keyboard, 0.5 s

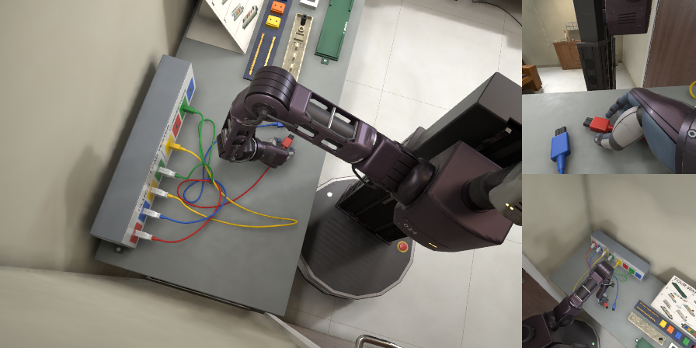R 139 1080 394, 40 73 55, 81 0 -59, 19, tips 13 17 105, 13 61 105, 5 36 63, -8 34 55, -18 33 50. Base. Camera 1915, 6 96 27, 100 -6 0

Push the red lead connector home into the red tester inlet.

> d1 f2 w1 x8 thumb 0 6 0 index 0 -6 0
